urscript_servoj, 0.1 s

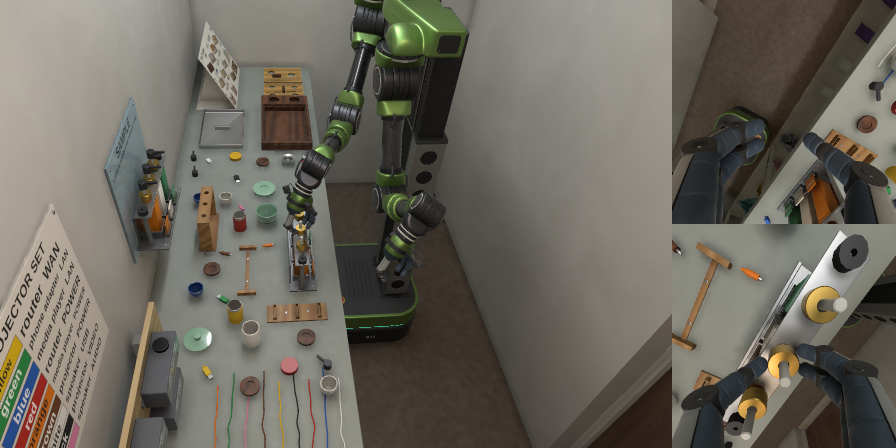R joints -67 44 59 -19 -71 -149, 369 397 163, -5 -4 -100, -80 -60 6, 31, tips 0 -26 144, 12 22 146, -12 22 146. L joints 94 14 118 40 -110 132, 118 657 218, 0 0 -100, 91 42 0, 42, tips 0 30 146, 12 -29 146, -12 -29 147. Torso joints 705. Base. Camera 455 1545 1288, -13 -71 -69, -99 11 7
servoj([-1.1772, 0.7681, 1.0221, -0.3274, -1.2394, -2.5932]) # right
rq_move(192) # right
set_thumb([0.000, -0.026, 0.144]) # right
set_index([0.012, 0.022, 0.146]) # right
set_middle([-0.012, 0.022, 0.146]) # right
servoj([1.6411, 0.2387, 2.0642, 0.6970, -1.9176, 2.3126]) # left
rq_move(171) # left
set_thumb([0.000, 0.030, 0.146]) # left
set_index([0.012, -0.029, 0.146]) # left
set_middle([-0.012, -0.029, 0.147]) # left
set_torso([0.705])
set_base([0.000, 0.000, 0.0000])

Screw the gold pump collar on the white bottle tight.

servoj([-1.1569, 0.7361, 1.0781, -0.1822, -1.1820, -2.8539]) # right
rq_move(205) # right
set_thumb([0.000, -0.023, 0.145]) # right
set_index([0.012, 0.018, 0.146]) # right
set_middle([-0.012, 0.018, 0.146]) # right
servoj([1.6414, 0.2390, 2.0634, 0.6969, -1.9171, 2.3119]) # left
